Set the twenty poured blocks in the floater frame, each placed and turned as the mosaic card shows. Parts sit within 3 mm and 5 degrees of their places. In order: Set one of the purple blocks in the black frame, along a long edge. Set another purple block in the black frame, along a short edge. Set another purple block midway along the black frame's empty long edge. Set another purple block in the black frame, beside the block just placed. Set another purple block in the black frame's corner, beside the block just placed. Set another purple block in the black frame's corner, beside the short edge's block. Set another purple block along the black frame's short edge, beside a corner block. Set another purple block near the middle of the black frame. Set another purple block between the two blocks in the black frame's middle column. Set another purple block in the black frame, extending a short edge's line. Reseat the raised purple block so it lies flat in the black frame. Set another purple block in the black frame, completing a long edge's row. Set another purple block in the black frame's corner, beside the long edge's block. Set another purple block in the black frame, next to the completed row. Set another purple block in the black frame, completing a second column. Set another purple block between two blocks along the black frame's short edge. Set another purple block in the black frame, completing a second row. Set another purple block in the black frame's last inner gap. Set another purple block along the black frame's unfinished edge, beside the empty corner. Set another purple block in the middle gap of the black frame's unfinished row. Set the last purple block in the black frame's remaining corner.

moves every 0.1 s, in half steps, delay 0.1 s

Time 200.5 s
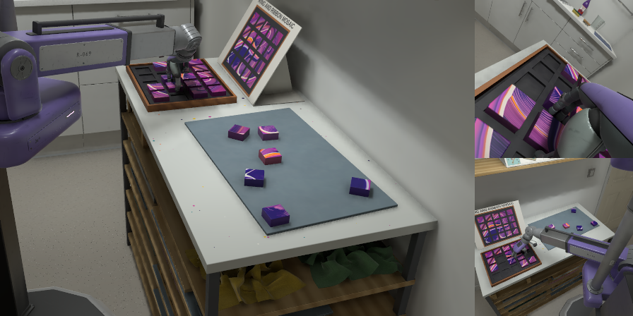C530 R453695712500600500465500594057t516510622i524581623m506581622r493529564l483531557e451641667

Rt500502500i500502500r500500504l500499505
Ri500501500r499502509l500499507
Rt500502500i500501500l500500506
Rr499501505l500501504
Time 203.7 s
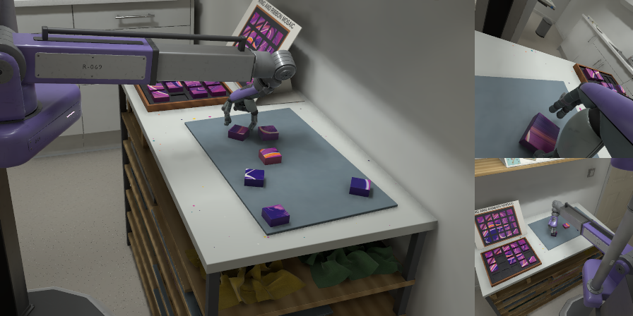C530 R509695636500600500409500541057t516512622i524583623m506583623r492531579l482532570e512642619

R497530499i500496500m500495500
Ri500496500m500495500
Rt499502500i500496500
Rt499502500i500495500m500496500
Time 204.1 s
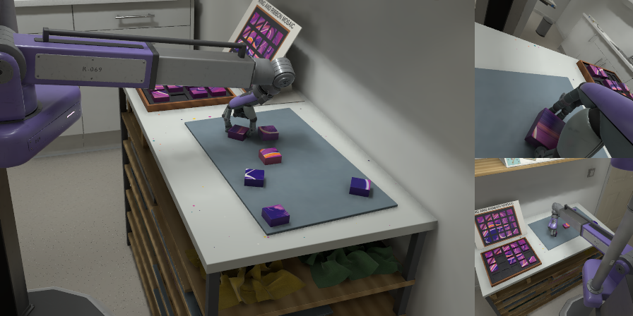C530 R509699636500600500409500541049t515515622i524578623m506578623r492531579l482532570e512645619

Rt500498500i500495500m500501500
Rt500500499i500499500m500499500
Rt501510498i499497499m500496499r500500498l500500499
Rt501520496i499493499m500491498r500499496l501499497
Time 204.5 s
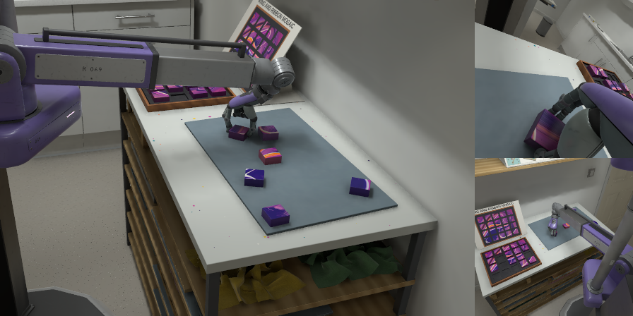C530 R509699636500600500409500541048t515514622i524577623m506577623r492531578l482532570e512645619

Rt502524495i499489499m500489497l502499496
Rm500488497r500499496l502499496
Rt501522495i499487499m500487497r500499496l502499496
Rr500499496l501499496
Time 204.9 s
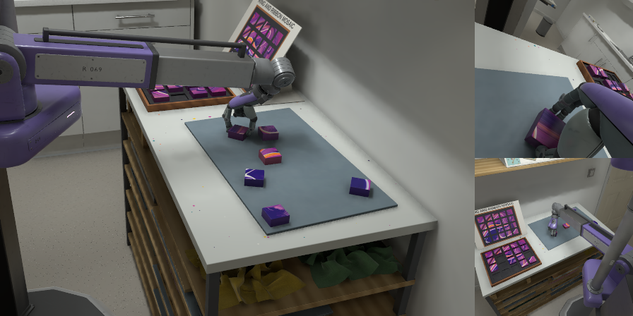C530 R509699636500600500409500541045t515516622i524576623m507576623r492530574l484531565e512645619

Rt502523495r500499496l501499496
R497498499m499488497r500499496l501500497
Ri499489498r500499496l500500497
Rr500499496
hold
